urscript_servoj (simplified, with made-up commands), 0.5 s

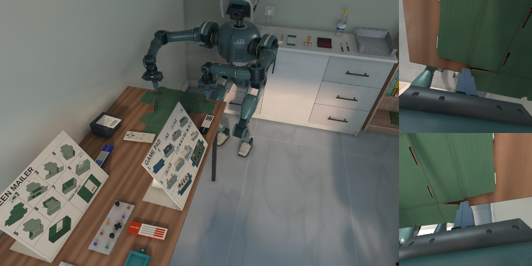R joints 81 62 -83 91 90 -88 12, 480 -350 19, -2 8 -100, 28 -96 -9, 0. L joints 93 12 -100 102 91 -81 106, 377 -17 12, 0 1 -100, 28 -96 -1, 0. Torso joints 263. Base. Camera 1617 729 1048, -61 -40 -68, -54 84 -1
right: servoj([1.4051, 1.0815, -1.4452, 1.5819, 1.5783, -1.5301, 0.2071])
right: rq_move(255)
left: servoj([1.6195, 0.2151, -1.7420, 1.7862, 1.5885, -1.4155, 1.8527])
left: rq_move(255)
set_torso([0.263])
set_base([0.000, 0.000, 0.0000])

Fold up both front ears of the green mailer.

right: servoj([1.4391, 1.0602, -1.3848, 1.6777, 1.6769, -1.5898, 0.3273])
left: servoj([1.6177, 0.2121, -1.7423, 1.7814, 1.5867, -1.4115, 1.8519])
left: rq_move(254)
set_base([0.000, 0.000, 0.0002])
